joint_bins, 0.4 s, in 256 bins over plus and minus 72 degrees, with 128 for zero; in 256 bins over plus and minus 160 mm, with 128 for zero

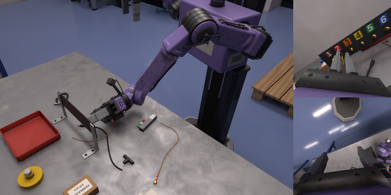R joints 154 42 61 107 97 118 -165, 392 -161 282, 0 0 -100, 0 100 0, 94. L joints 118 -5 16 88 -131 -79 -46, 722 168 77, 97 23 0, 16 -70 -70, 15. Torso joints 666. Base. Camera 826 745 623, -38 -68 -63, -87 49 -1

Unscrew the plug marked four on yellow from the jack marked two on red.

128 128 128 128 128 128 128 255 130 119 120 128 133 133 59 39 128 128 128 128
